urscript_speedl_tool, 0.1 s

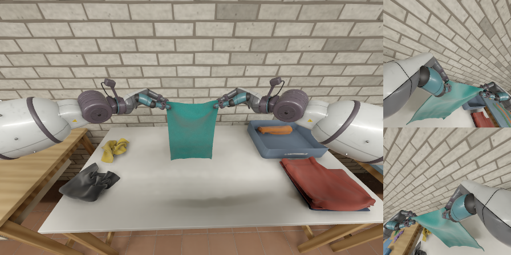R 111 279 517, -92 38 7, 7 0 100, 0, tips 23 48 155, 25 69 156, 9 55 81. L -105 282 517, 92 38 6, 6 0 -100, 0, tips 22 -48 153, 24 -70 155, 9 -56 81. Base. Head 0 38. Camera 1501, 0 62 79, 100 0 0

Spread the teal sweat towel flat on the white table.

speedl(in_tool([0.000, 0.000, -0.005, 0.01, 0.04, -0.01]), a=5) # right
rq_move(255) # right
set_thumb([0.000, 0.000, 0.000]) # right
set_index([0.000, 0.000, 0.000]) # right
set_middle([0.000, 0.000, 0.000]) # right
speedl(in_tool([0.000, 0.000, 0.000, 0.00, 0.00, 0.00]), a=5) # left
rq_move(255) # left
set_thumb([0.000, 0.000, 0.000]) # left
set_index([0.000, 0.000, 0.000]) # left
set_middle([0.000, 0.000, 0.000]) # left
set_base([0.000, 0.000, 0.00])
set_head([0.00, 0.00])
